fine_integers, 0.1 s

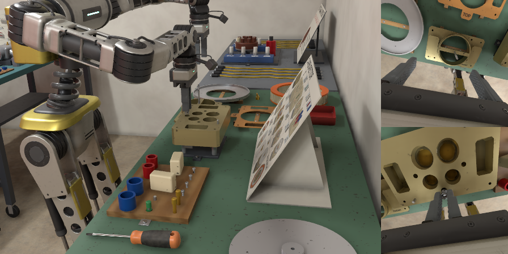R 378 12 130, 0 -1 -100, 1 -100 1, 13. L 355 323 213, 0 0 -100, 2 -100 0, 110. Base. Camera 693 -1163 529, -24 90 -36, 97 24 -4
37770,1239,13029,31359,158,-49,1255,35452,32254,21273,-31403,-297,-78,11000,0,0,0

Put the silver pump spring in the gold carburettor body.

37772,1299,12564,31362,167,-58,1032,35456,32256,21271,-31404,-295,-79,11000,0,4,1
